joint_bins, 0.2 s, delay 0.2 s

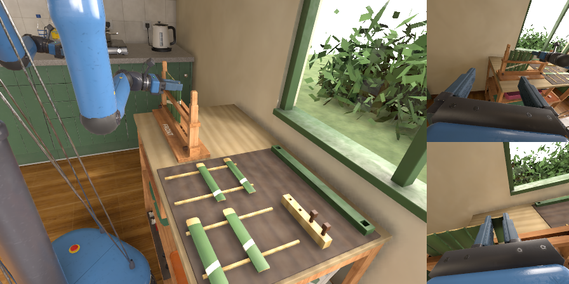R joints -34 -3 101 -78 -75 -98, 530 -165 245, 77 -62 -17, -63 -77 -5, 24. L joints 50 25 71 83 -107 94, 527 418 294, 54 -83 -14, -84 -55 0, 94. Torso joints 779. Base. Camera -319 -737 589, 78 35 -52, 45 -89 7

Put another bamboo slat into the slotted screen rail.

128 128 127 128 129 129 0 128 128 128 128 128 128 255 128 128 128 128
